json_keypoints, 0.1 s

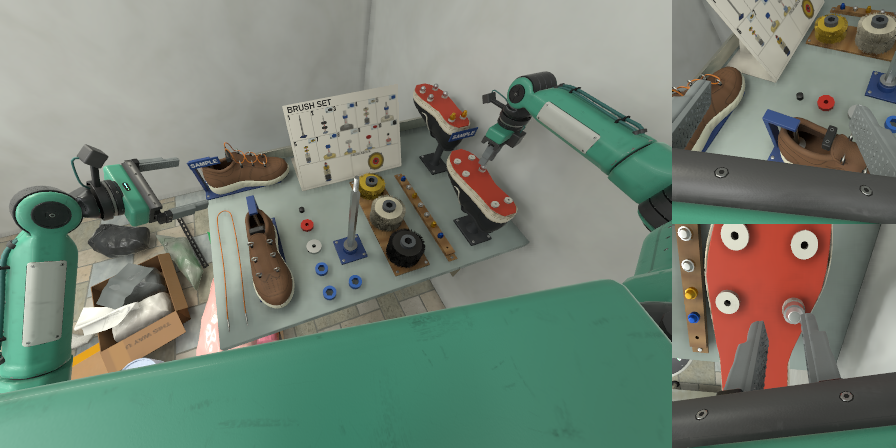R 627 -564 224, 1 -1 -100, 44 -90 1, 27. L 550 230 353, 55 -71 -44, -83 -47 -29, 110. Base. Camera 124 -14 764, 54 -10 -83, -18 -98 0
{"right": {"points": [625.3, -563.2, 344.3, 616.2, -543.0, 224.0, 636.8, -584.9, 224.5]}, "left": {"points": [483.5, 315.6, 405.6, 495.3, 199.8, 334.3, 603.8, 260.9, 371.6]}, "base": [0.0, 0.0, 0.000]}

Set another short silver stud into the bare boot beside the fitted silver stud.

{"right": {"points": [619.7, -526.7, 345.9, 605.4, -509.6, 225.7, 636.7, -544.3, 226.1]}, "left": {"points": [483.7, 315.5, 405.6, 495.6, 199.7, 334.4, 604.1, 260.9, 371.7]}, "base": [0.0, -0.2, 0.000]}
